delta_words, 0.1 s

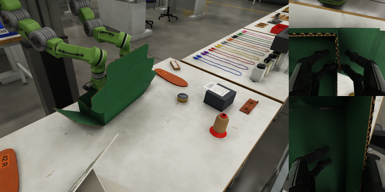R -213 647 826, -6 100 5, -79 -7 60, 46, tips 19 -27 142, 18 36 146, -18 36 146, -18 -23 143. L -67 631 951, 12 99 -9, 60 0 80, 40, tips 18 28 146, 18 -28 147, -18 -7 142, -18 6 141. Base. Camera 663, 2 60 80, 100 -3 0

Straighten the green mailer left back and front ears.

R right 2 down 14 near 4 tipaway 3 ccw 2 tipleft 4 open 15t500486504i500500500m500499500r500488503 L left 3 down 14 away 3 ccw 1 open 1t500500500i500500500m500516492r500485492
